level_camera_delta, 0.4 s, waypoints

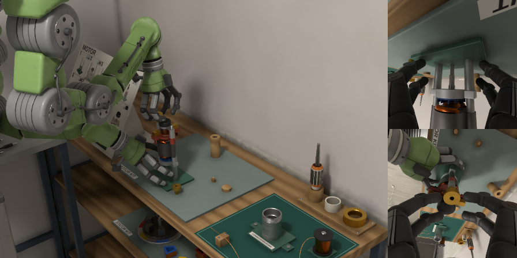R -120 724 1472, 13 99 -9, 56 0 83, 32, tips 18 -24 131, 18 24 131, -18 23 130, -18 -23 130. L -129 885 1455, 74 66 10, -14 1 99, 92, tips 18 54 147, 18 -54 147, -18 -54 147, -18 54 147. Base. Camera 927, -2 46 89, 100 5 0

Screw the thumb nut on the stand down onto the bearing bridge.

R504501516500398500499t500500499i500500500m500499500r500500500 L497514501502500502499t501500500i500501501m500499500r500500500 B500500500
